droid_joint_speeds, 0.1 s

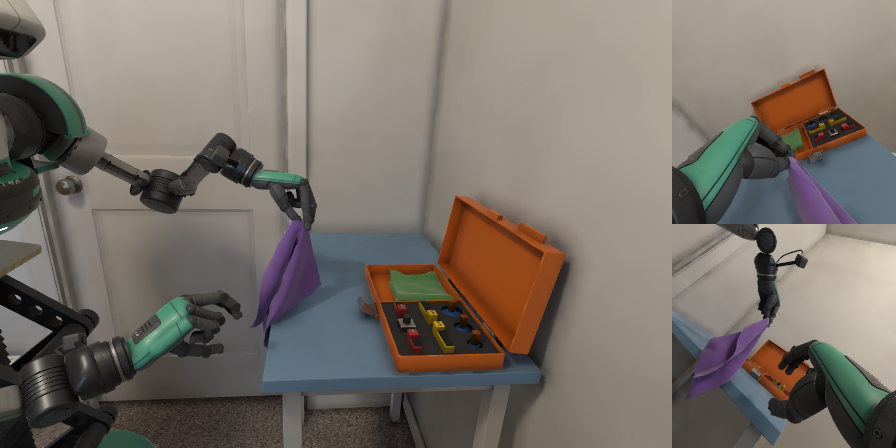R joints -3 52 -29 120 -114 -20 145, 475 -121 828, 76 41 -51, 41 32 86, 45, tips 15 17 125, 23 77 125, 6 77 126, -10 40 66, -21 39 59. L joints 54 30 -44 112 15 -72 59, 611 58 942, 37 -24 -90, -93 -6 -37, 0, tips 15 -42 125, 24 -51 126, 6 -48 126, -10 -43 56, -22 -42 51. Torso joints 202. Base. Camera 581 -645 1175, 12 94 -31, 99 -12 3

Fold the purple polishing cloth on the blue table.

[-0.01, -0.10, -0.16, -0.14, -0.14, -0.28, 0.05, 0.53, 0.000, 0.000, 0.000, 0.000, 0.000, 0.000, 0.000, 0.000, 0.000, 0.000, 0.000, 0.000, 0.000, 0.000, 0.000, 0.04, -0.10, -0.02, -0.40, 0.00, 0.29, -0.09, 1.00, 0.000, 0.000, 0.000, 0.000, 0.000, 0.000, 0.000, 0.000, 0.000, 0.000, 0.000, 0.000, 0.000, 0.000, 0.000, -0.001, 0.000, 0.000, 0.00]
